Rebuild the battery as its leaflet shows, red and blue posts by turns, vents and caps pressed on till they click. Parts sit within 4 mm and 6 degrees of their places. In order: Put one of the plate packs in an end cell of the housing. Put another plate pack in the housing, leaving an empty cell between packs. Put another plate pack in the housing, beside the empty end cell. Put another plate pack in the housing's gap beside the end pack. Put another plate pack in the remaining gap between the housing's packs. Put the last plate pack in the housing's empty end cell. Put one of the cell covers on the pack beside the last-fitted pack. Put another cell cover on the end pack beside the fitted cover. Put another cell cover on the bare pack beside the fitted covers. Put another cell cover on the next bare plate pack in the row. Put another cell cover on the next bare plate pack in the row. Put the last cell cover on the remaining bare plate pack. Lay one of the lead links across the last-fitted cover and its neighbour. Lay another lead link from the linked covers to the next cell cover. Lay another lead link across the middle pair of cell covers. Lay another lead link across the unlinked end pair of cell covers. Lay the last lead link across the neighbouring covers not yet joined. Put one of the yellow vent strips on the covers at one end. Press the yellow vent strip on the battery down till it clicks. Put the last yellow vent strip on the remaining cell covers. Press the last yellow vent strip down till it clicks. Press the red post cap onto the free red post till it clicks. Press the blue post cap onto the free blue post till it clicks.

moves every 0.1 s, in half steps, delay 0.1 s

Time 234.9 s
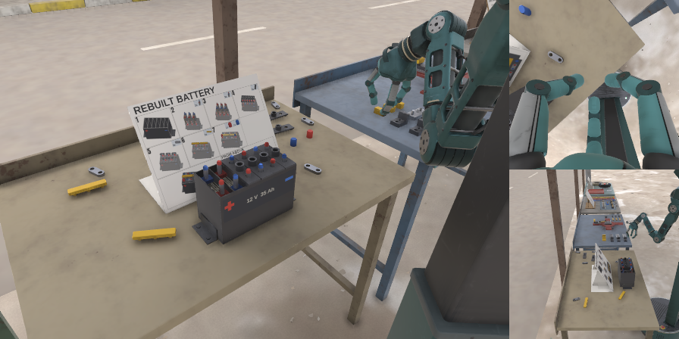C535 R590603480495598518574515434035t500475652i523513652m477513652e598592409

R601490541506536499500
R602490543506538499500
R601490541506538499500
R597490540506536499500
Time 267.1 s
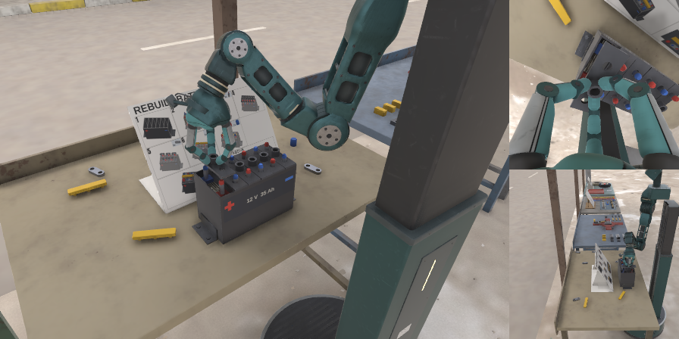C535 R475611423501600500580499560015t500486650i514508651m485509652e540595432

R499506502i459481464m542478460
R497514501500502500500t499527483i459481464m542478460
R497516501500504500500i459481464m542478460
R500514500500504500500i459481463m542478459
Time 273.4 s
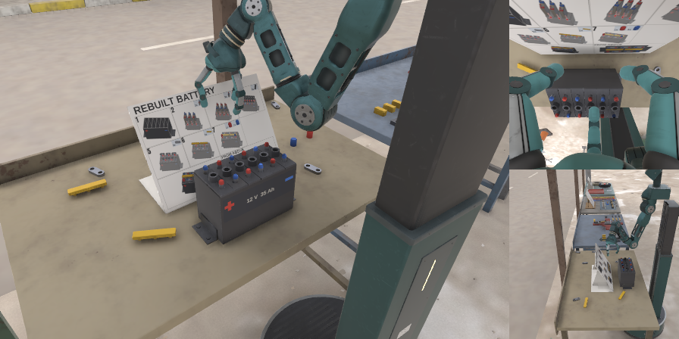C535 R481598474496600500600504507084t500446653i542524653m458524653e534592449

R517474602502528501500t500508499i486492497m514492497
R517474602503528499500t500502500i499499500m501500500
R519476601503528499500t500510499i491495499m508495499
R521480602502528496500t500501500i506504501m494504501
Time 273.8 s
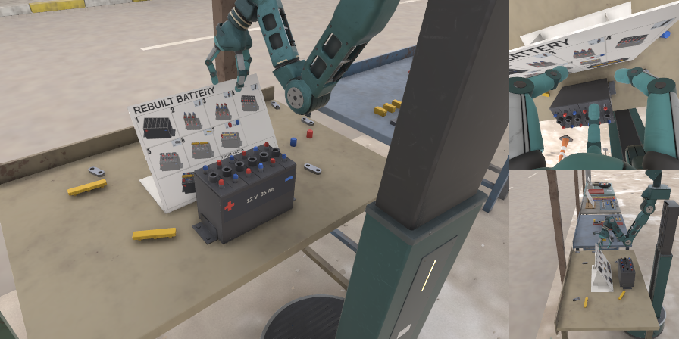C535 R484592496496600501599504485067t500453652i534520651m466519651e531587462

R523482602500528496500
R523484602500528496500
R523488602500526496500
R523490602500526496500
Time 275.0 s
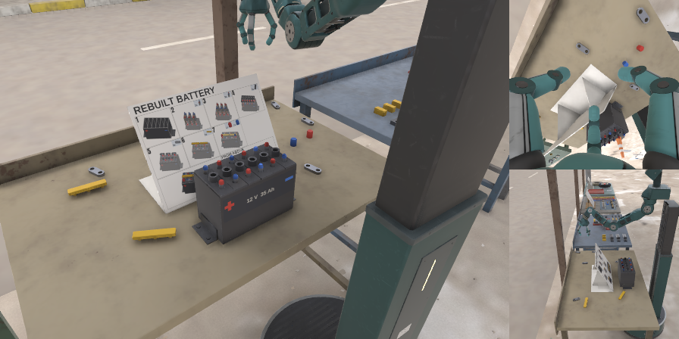C535 R500584562503600496572495431075t500454652i540523652m460523652e532557498

R517494574503518499500
R512496555502514501500
R507496535502510501500
hold
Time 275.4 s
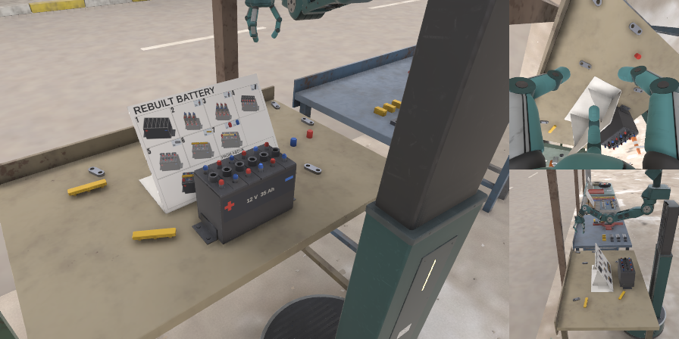C535 R505583579504600495562494422075t500454652i540523652m460523652e533542507

R497500503
hold
hold
R500500500 B496500504
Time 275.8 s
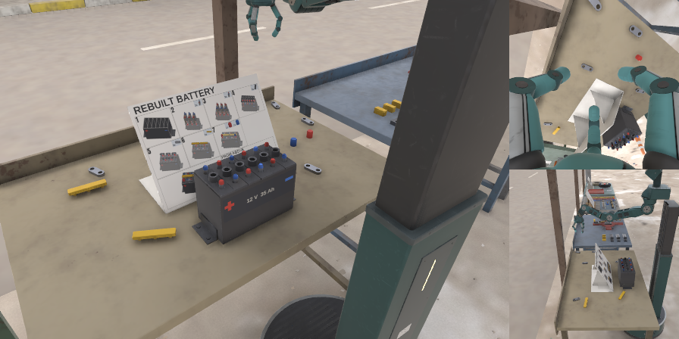C535 R505583581504600496560494420075t500454652i540523652m460523652e533539508

B484500517
B468499533
R501494487 B456498545
B452498548
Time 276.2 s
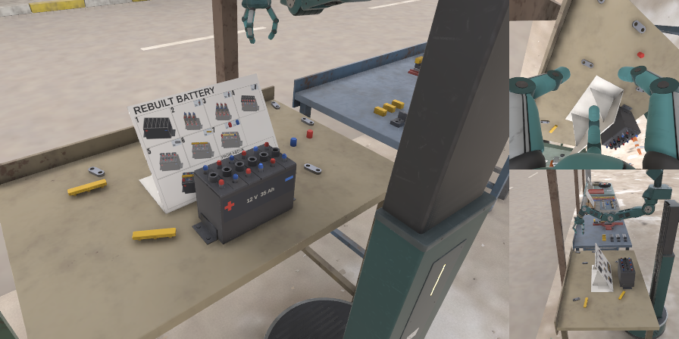C535 R500584574504600495564494423075t500454652i540523652m460523652e533539500

B457498543
B470499530
B487500513
R495514523 B506500502
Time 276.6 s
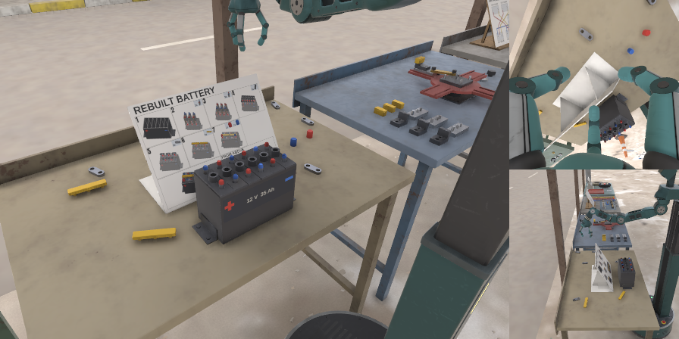C535 R492581545504600498573496432075t500454652i540523652m460523652e532540481

R493512519 B524500500
B540500503
B550500505
B554500505
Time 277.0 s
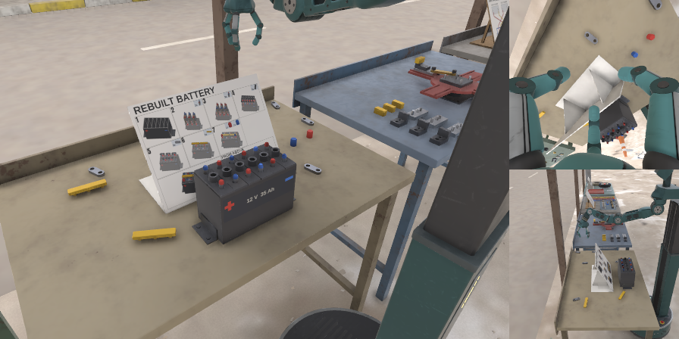C535 R486582553504600497574495432075t500454652i540523652m460523652e526539487

B553500505
B547500505
B535500504
B520500502
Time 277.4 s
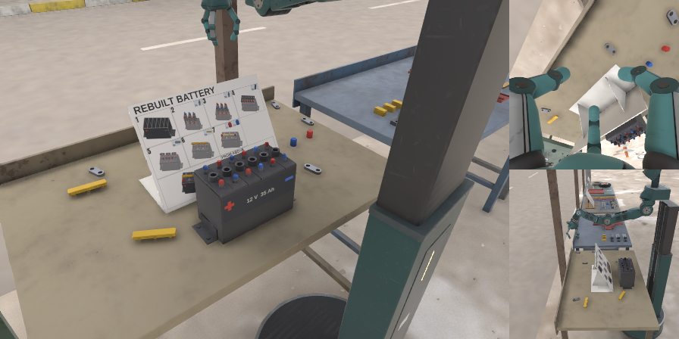C535 R467583569505600497574494433075t500454652i540523652m460523652e510539502

B506500497
B499500484
B498500466
R506498502 B500500450
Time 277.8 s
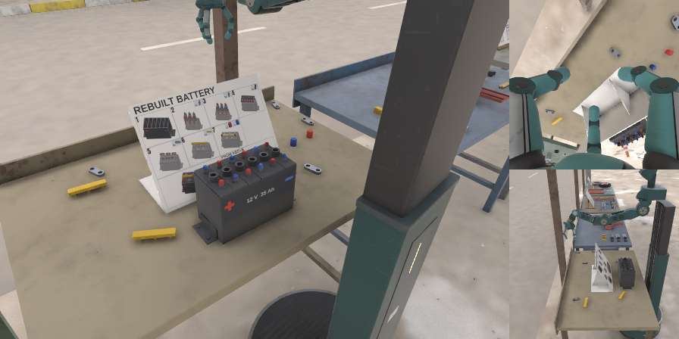C535 R466583573505600497574494433075t500454652i540523652m460523652e507539506

R504506509 B500500439
B500500433
R501502503 B500500431
B500500434
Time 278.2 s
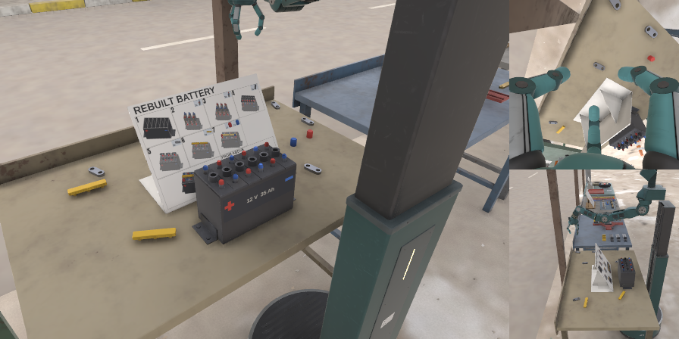C535 R494583587504600496561494421075t500454652i540523652m460523652e523540514

B500500441
B500500453
R496500501 B500500468
R493502503 B500500485
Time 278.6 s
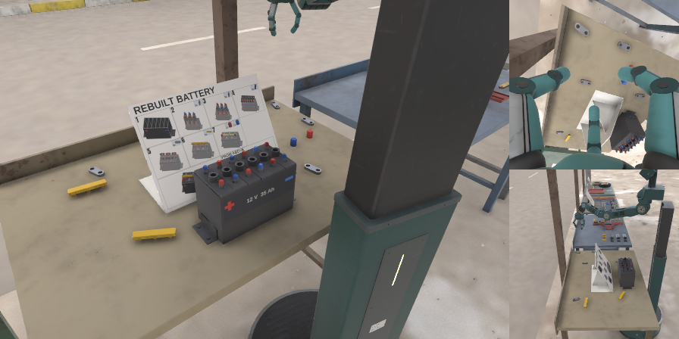C535 R525582595503600496546495411075t500454652i540523652m460523652e540539519

R492502500
hold
hold
hold
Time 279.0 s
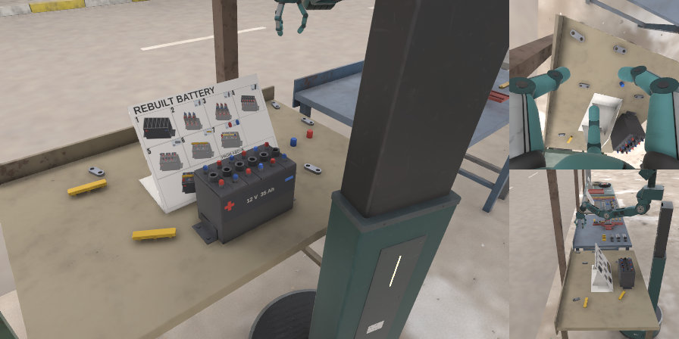C535 R528583597503600495544495410075t500454652i540523652m460523652e543539520

hold
hold
hold
hold
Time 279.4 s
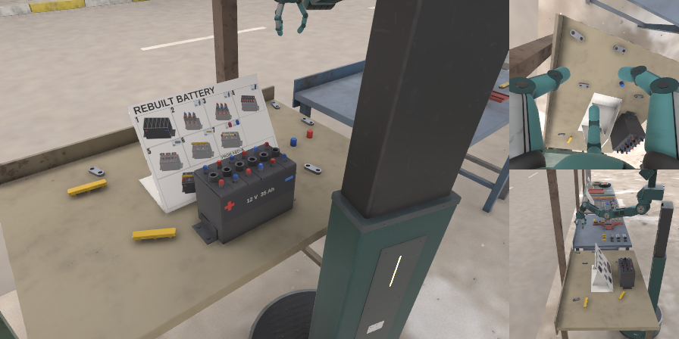C535 R529583596503600495544495410075t500454652i540523652m460523652e543539519

hold
hold
R500504500
R500512500e500512500
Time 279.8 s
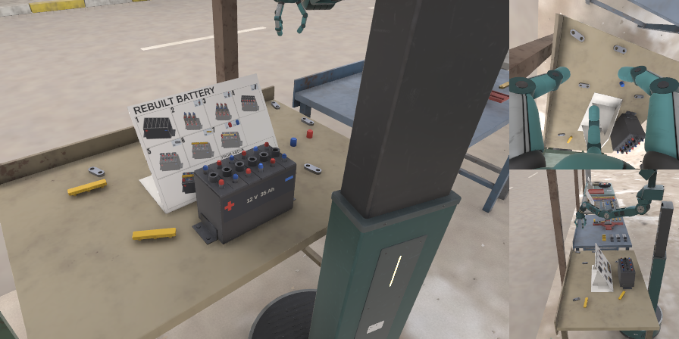C535 R528583596503600495544495410075t500454652i540523652m460523652e543539519

R500522500e500524500
R500532500e500534500
R500538500e500538500
R500548500e500542498
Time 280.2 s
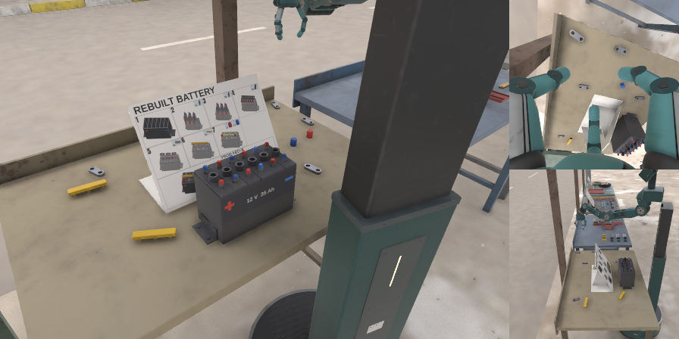C535 R528587596503600495544495410075t500454652i540523652m460523652e543544519

R500548500e500542498
R500542500e500540500
R500540500e500542500
R500542500e500544500
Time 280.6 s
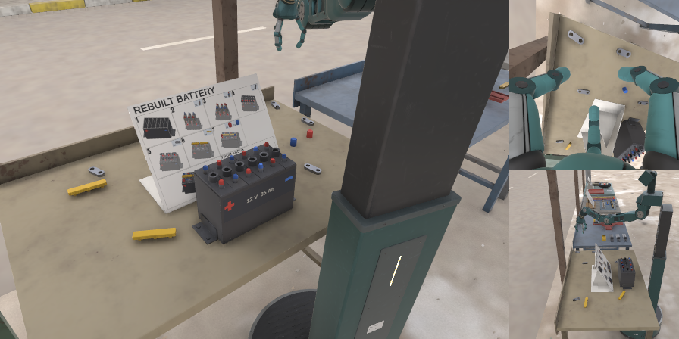C535 R528597596503600495544495410075t500454652i540523652m460523652e543553519

R500542500e500544500
R500542500e500544500
R500544500e500544500
R500544500e500544500
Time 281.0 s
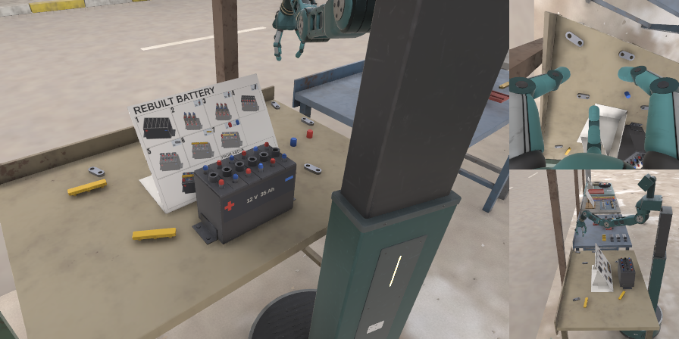C535 R528606596503600495544495410075t500454652i540523652m460523652e543562519

R500544500e500544500
R500544500e500544500
R500544500e500544500
R500544500e500544500
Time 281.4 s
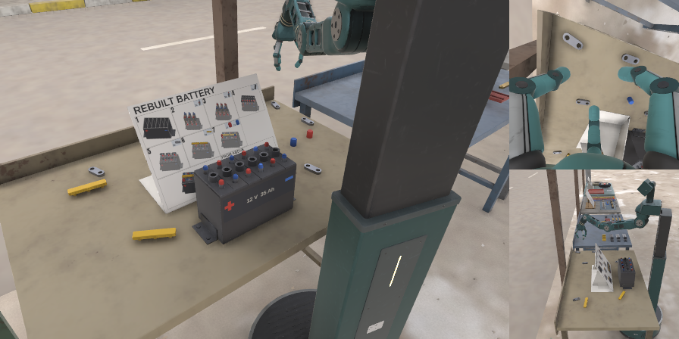C535 R528616596503600495544495410075t500454652i540523652m460523652e543572519

R500544500e500544500
R500544500e500544500
R500542500e500544500
R500544500e500546500
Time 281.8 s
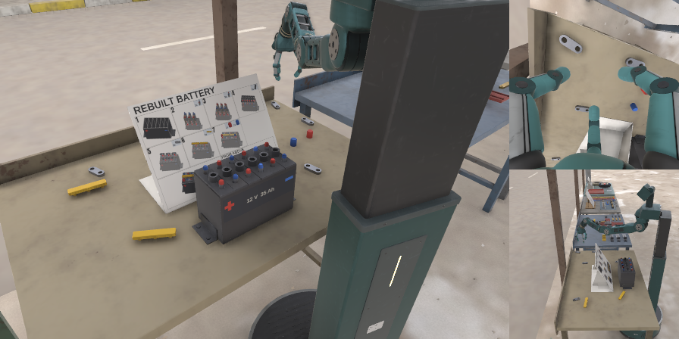C535 R528626596503600495544495410075t500454652i540523652m460523652e543581519

R500544500e500546500
R500546500e500546500
R500542500e500546500
R500536498e500542500
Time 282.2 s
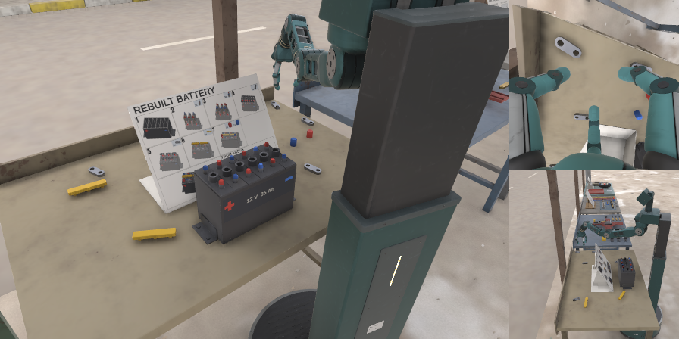C535 R528636596503600495544495410075t500454652i540523652m460523652e543591519

R500526500e500534500
R500518500e500520502
hold
hold
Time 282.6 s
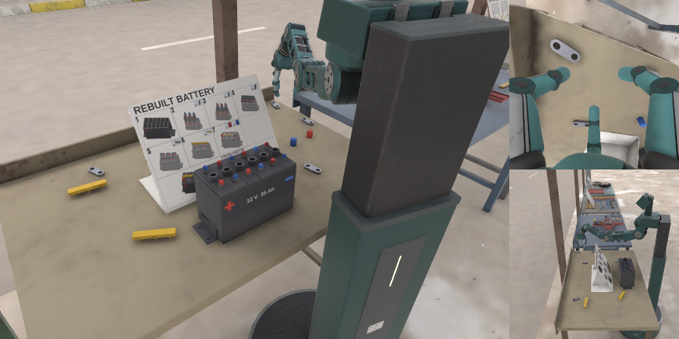C535 R529642596503600495544495410075t500454652i540523652m460523652e543599520

hold
hold
R498516498500502500500
R498532498500504500500
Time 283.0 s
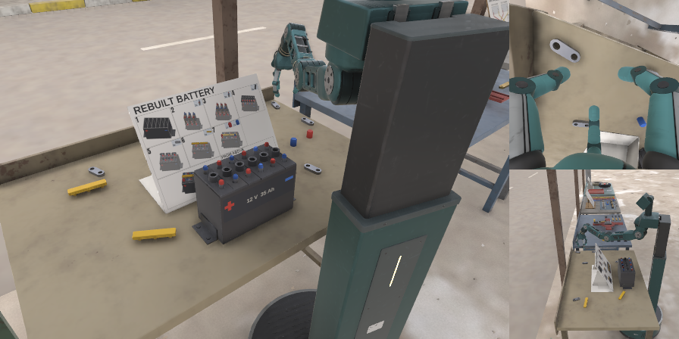C535 R529642596503600495544495410075t500454652i540523652m460523652e543598520

R497544495500506500500
R497548495500508500500
R497550495500508500500
R499548496500508500500
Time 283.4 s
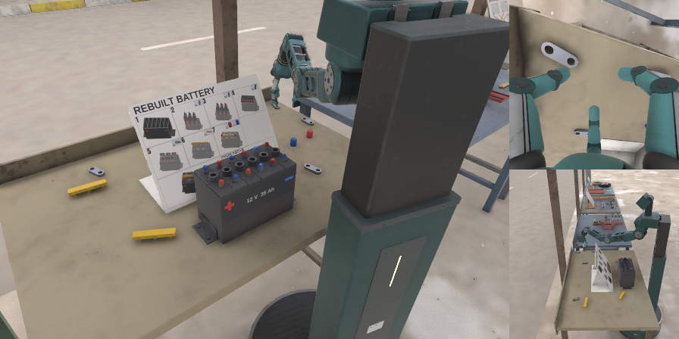C535 R528651595502600495539494408075t500454652i540523652m460523652e542603518

R499544496
R500536498
R500524500
R500516500
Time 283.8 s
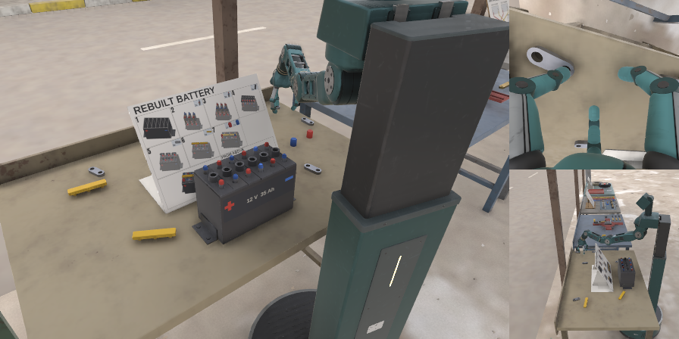C535 R528660595502600495537494407075t500454652i540523652m460523652e542606516

R501508496
R504506491
R507504485
R510504482
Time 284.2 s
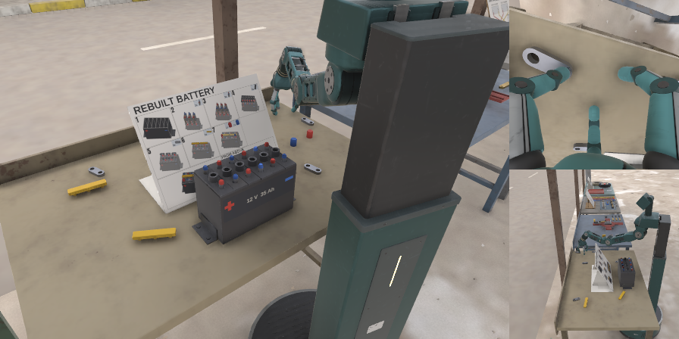C535 R528661594502600496537495407076t500453652i540523652m460523652e542608515

R510504482
R507502483
R504498491
R501492496t500501501
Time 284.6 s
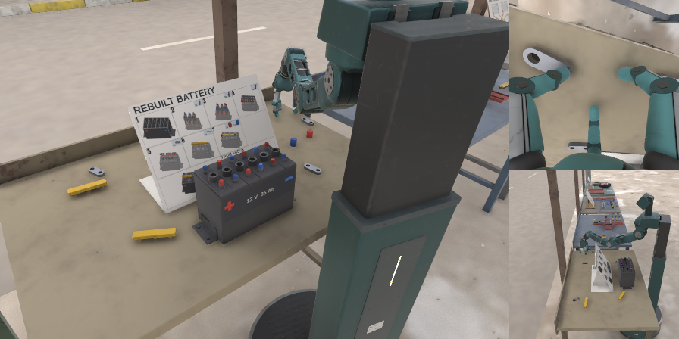C535 R530661591502600496537495407076t500453652i540523652m460523652e543614512

R500482500
R500474500
R500472498
R500472500t500500499
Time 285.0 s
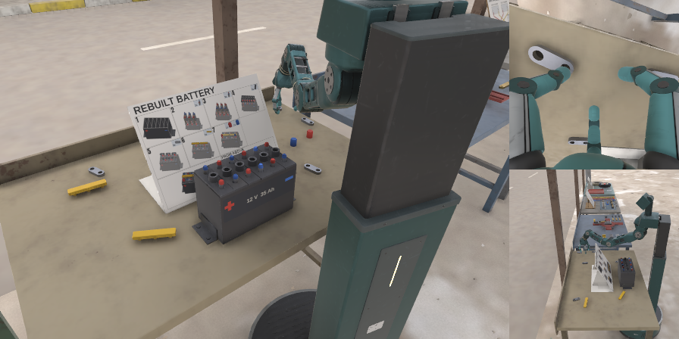C535 R530657590502600495537495407075t500454653i540523652m460523652e543613513

R500482500
hold
R500500500
hold
hold
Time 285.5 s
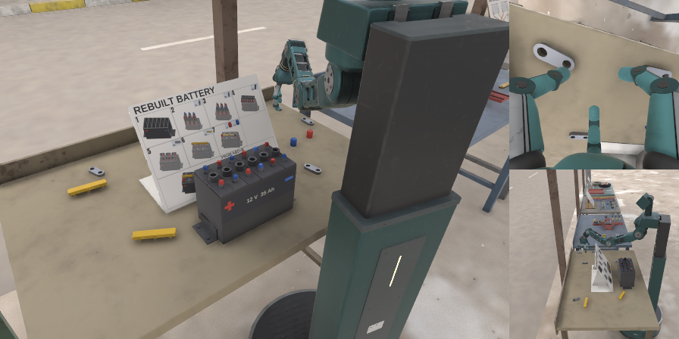C535 R530654590502600495537495407075t500454652i540523652m460523652e543612513

R500494500
R500484500e500486500
R500472500e500472498
R500460500e500462498
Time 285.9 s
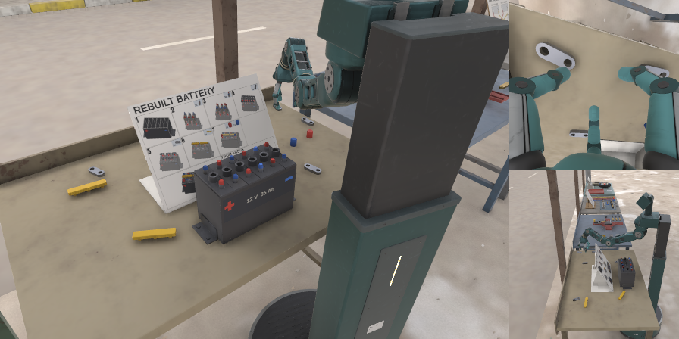C535 R530651591502600495537495407075t500454652i540523652m460523652e543611514

R500452498e500458500
R500452500e500458500
R500458500e500460500
R500460500e500460500
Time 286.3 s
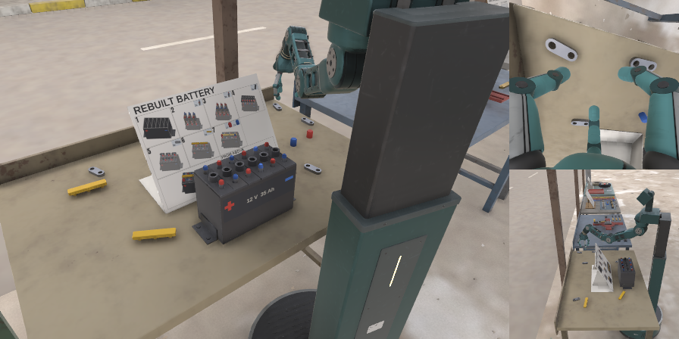C535 R530642590502600495537495407075t500454652i540523652m460523652e543602514

R500462500e500462498
R500462500e500462500
R500462500e500462500
R500462500e500462500
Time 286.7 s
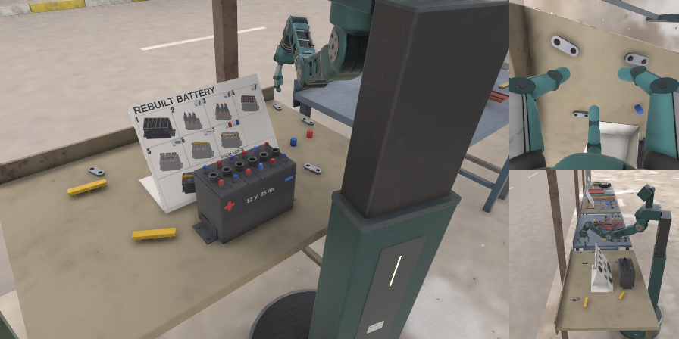C535 R530633590502600495537495407075t500454652i540523652m460523652e543594514

R500464500e500464498
R500466500e500464498
R500462500e500462498
R500460500e500460500
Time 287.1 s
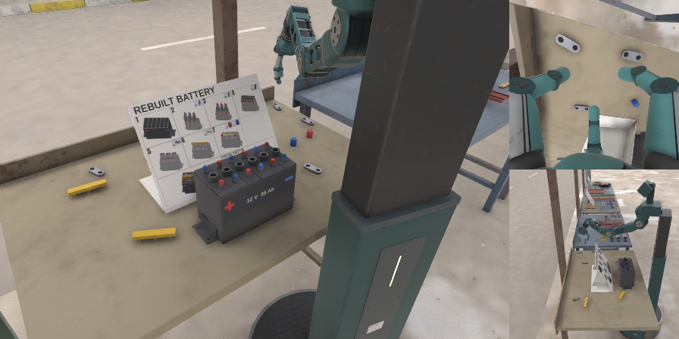C535 R530625590502600495537495407075t500454652i540523652m460523652e543585514

R500462500e500462500
R500464500e500464498
R500464500e500464498
R500462500e500462498
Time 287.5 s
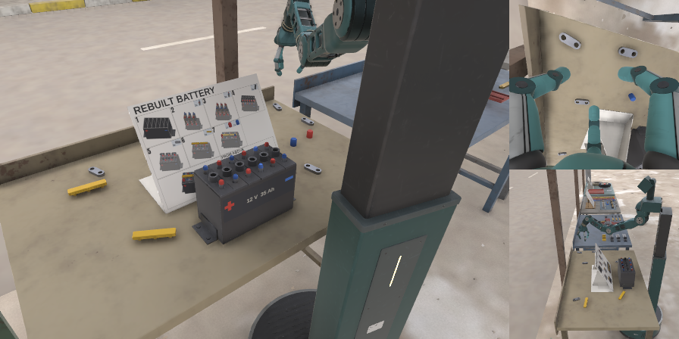C535 R530617590502600495537495407075t500454652i540523652m460523652e543577514

R500462500e500462498
R500468500e500464498
R498478500e500472498
Re500484498
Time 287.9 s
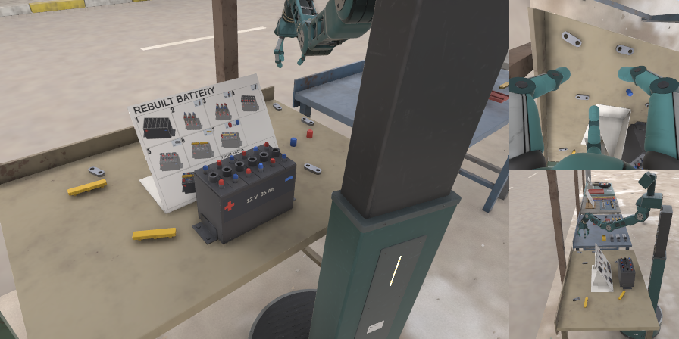C535 R530609590502600495537495407075t500454652i540523652m460523652e543569514

hold
hold
hold
hold
R507508495502502500500t500505496i496498496m504498496
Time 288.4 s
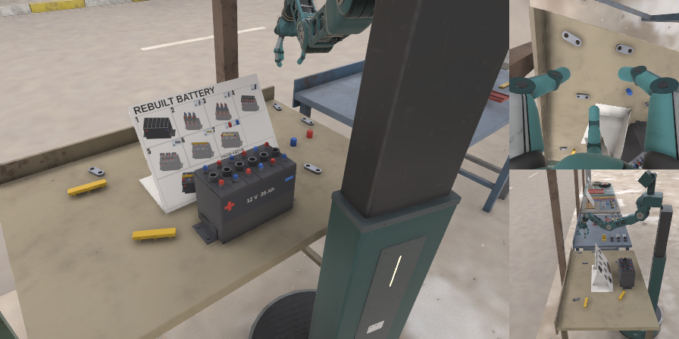C535 R530609590502600495537494407075t500454652i540523652m460523652e543567513

R516522489502504500500t500509491i491495489m509495489
R526540481504506503500t500512486i489494485m511493485
R535554476504508503500t500511491i496497499m504498499
R545572470504510503500t500512495i486492495m514492495
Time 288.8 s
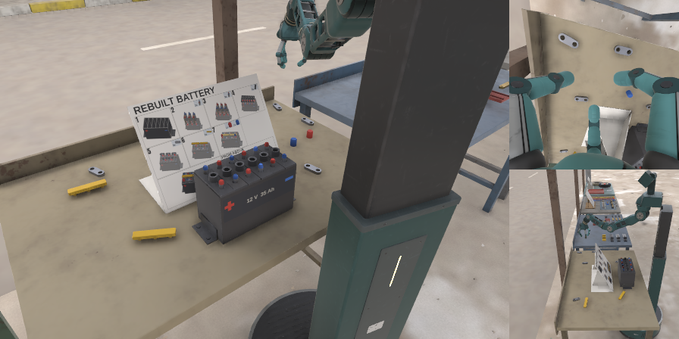C535 R533614588501600497534496406056t500463644i531518643m469518643e545573510

R552580465504512501500t500498501i498499496m502499496
R555586462504514501500t500496500i500500494m500500494
R552584463504514501500t500495498i504503496m495503496
R547578467502514500500t500500498
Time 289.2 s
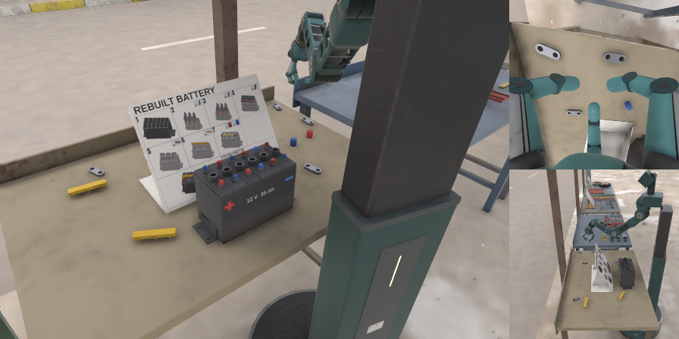C535 R543630581500600499526500403043t500468640i525514638m475514638e550586500

R541570469500514500500
R531556476500512500500t500502498
R522540484500510498500t500501498
R512520492500508498500
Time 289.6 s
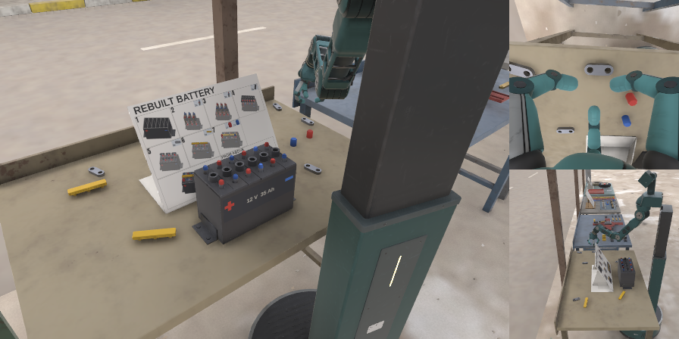C535 R552645575499600500516500401048t500468638i527516636m472516636e554593492

hold
hold
R500518500
R500538500
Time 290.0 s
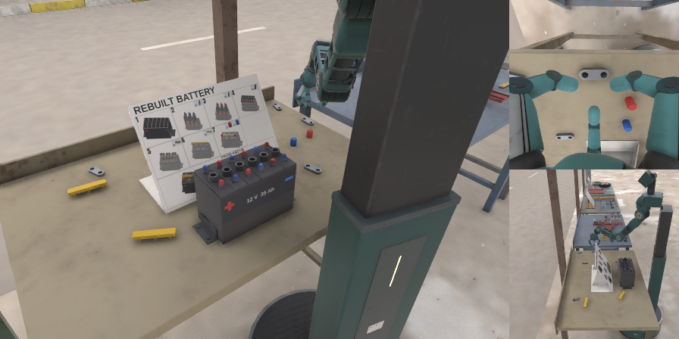C535 R554648574500600500513500401047t500468636i527516636m472516636e554594490

R500554498
R498560500500498500500
R498556500
R500546500
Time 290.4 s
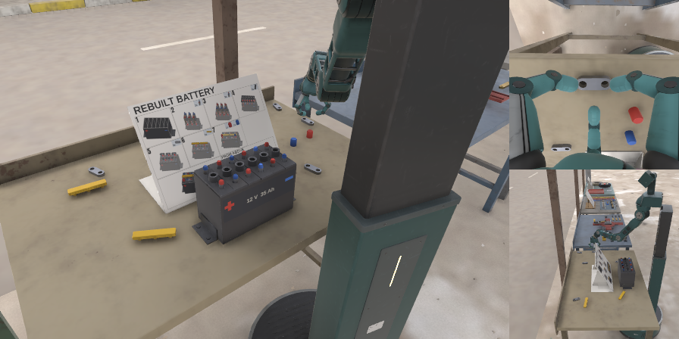C535 R554659574500600500513500401047t500468636i527516636m472516636e554594491

R500534500
R500522500
R500512500
hold
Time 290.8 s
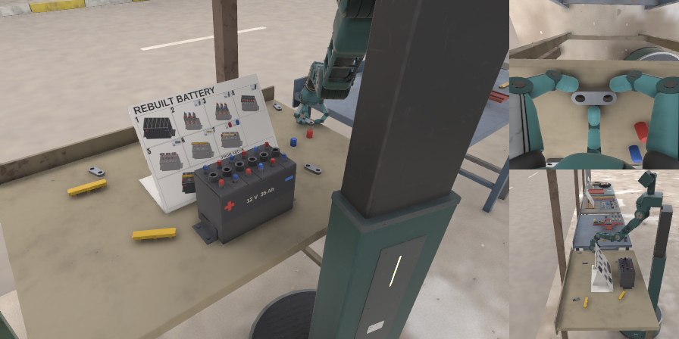C535 R554667574500600500514500401047t500468636i527516636m472516636e554593492

hold
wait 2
Rt500504500i496498500m504497500
hold
hold
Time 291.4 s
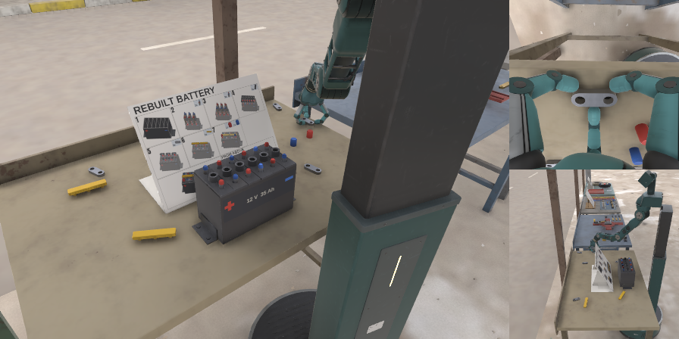C535 R554667574500600500514500401044t500470636i526515636m474515636e554593492

Rt500505500i496498500m504498500
Ri496498500m504498500
Rt500504500
Rt500503500i496498500m499500500
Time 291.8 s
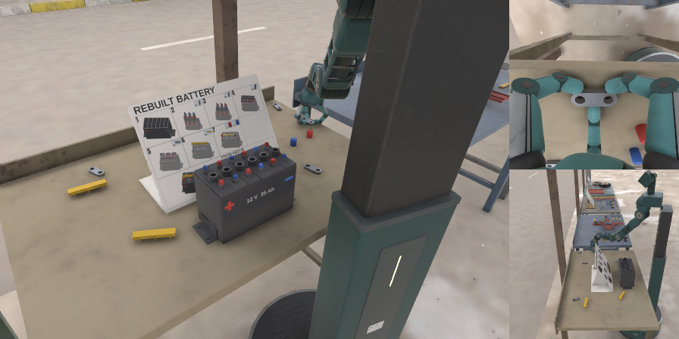C535 R554667574500600500514500401033t500475636i521512636m478513636e554593492

Rt500499499i499499499m502499499
Rt500502498i496498497m505497497
Rt500503497i493496496m509495495
R500494500t500505498i493496496
R500480500t500504498
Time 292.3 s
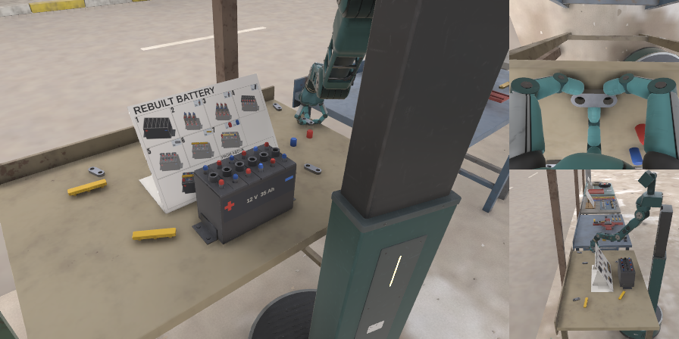C535 R554667574500600500514500401031t500476635i519511635m478513635e554593492

R496464497500498500500m509495496
R494450491500496500500
R482450476502488498500m510494495
R468462455507476497500m509495495
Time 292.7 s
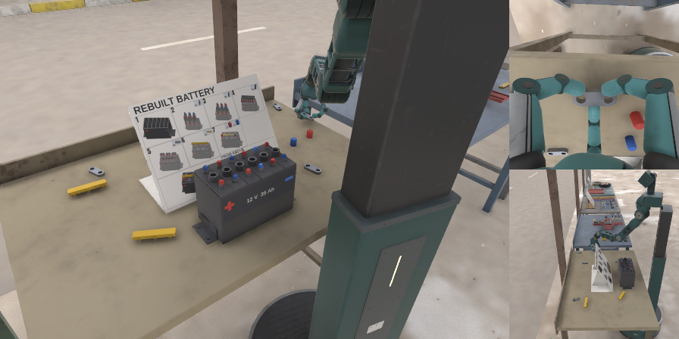C535 R553659572500600501516501401029t500478634i517510634m477513636e554595490

R459474441509468498500
R456478436509468498500
R455480438509468498500
R455482440509468498500
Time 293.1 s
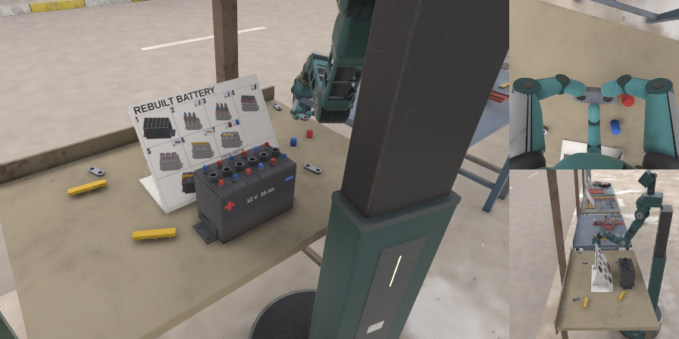C535 R544653560501600508537507408028t500479634i517510634m478513637e552603476

R455482440510468500500
R457480438510468500500
R457480438510468500500
R459482439510468500500
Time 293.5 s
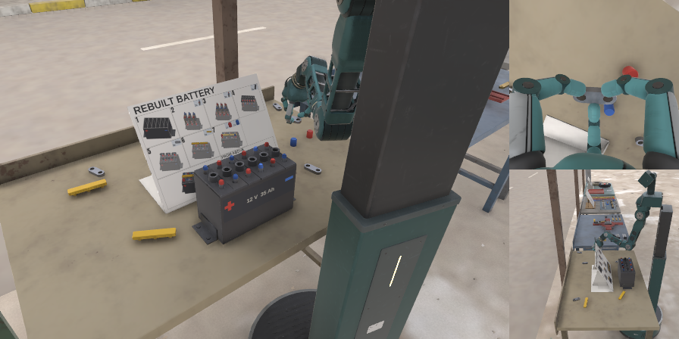C535 R535649547500599516559513420028t500479634i517510634m478513637e551609461

R460484443510468502500
R463484448509472504500
R468486457507478504500
R476490467504482501500
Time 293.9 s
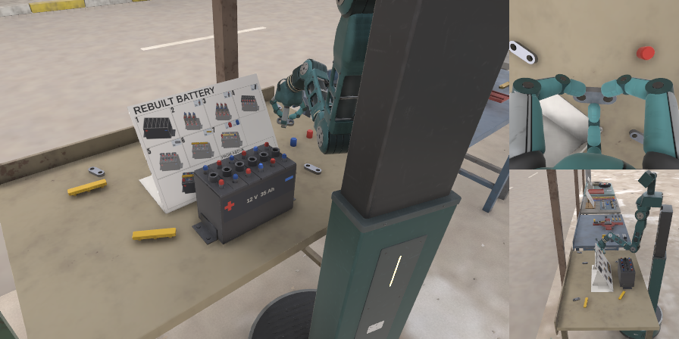C535 R526645535494597524574520436028t500479634i517510634m478513637e551611449

R486494479502488500500
hold
hold
hold
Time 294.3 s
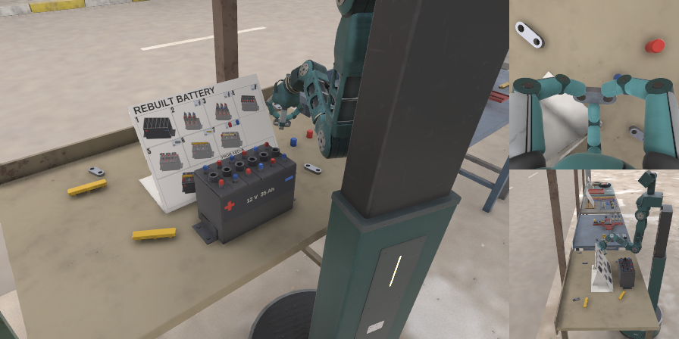C535 R523644532492597525579521442028t500479634i517510634m478513637e552611445

hold
B499500499
B491500495
B478500486
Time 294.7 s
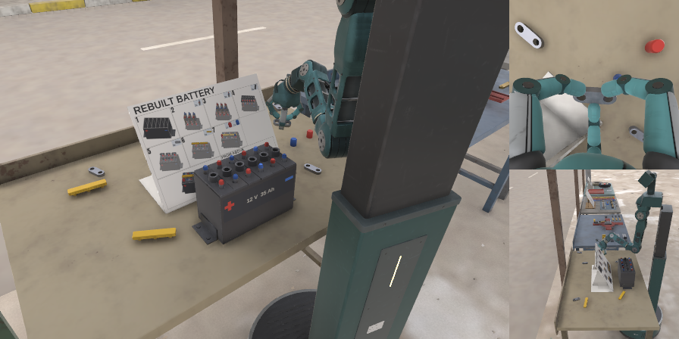C535 R524644532492597525578521442028t500479634i517510634m478513637e552611445

B463501476
B451501468
R506494489 B444502465
B443502464
